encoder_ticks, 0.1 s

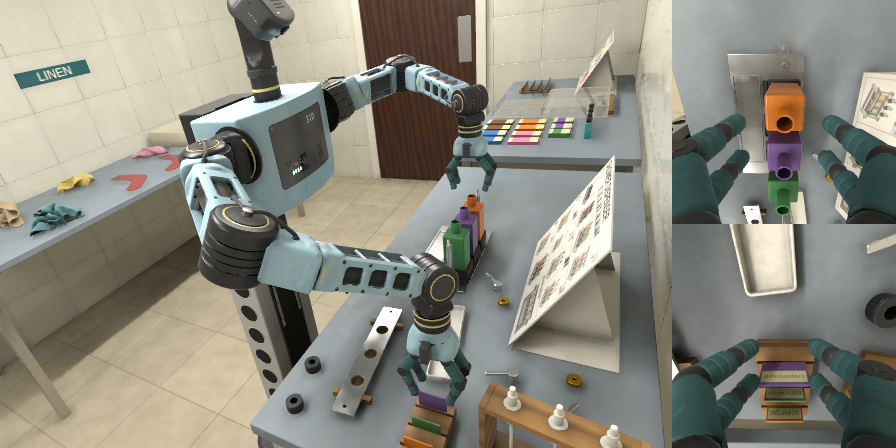R joints 86 44 -115 92 -99 66 -130, 482 -244 57, 1 -10 -99, 100 4 0, 41, tips 19 -29 131, 19 29 131, -19 31 132, -19 -31 132. L joints 106 77 -113 118 -90 81 40, 407 321 198, 0 -1 -100, 100 -1 0, 66, tips 19 41 131, 19 -41 131, -19 -41 131, -19 41 131. Torso joints 761. Base. Camera 683 -747 686, -50 73 -46, 86 49 -17
3027,2549,735,3097,921,2802,565,41,19,-29,131,19,29,131,-19,31,132,-19,-31,132,3257,2924,759,3393,1025,2974,2503,66,19,41,131,19,-41,131,-19,-41,131,-19,41,131,761,0,0,2048

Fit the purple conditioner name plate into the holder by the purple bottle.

3069,2570,745,3218,919,2836,558,42,19,-29,131,19,29,131,-19,25,131,-19,-25,131,3257,2925,759,3394,1025,2974,2503,67,19,42,131,19,-42,131,-19,-42,131,-19,42,131,761,0,0,2048
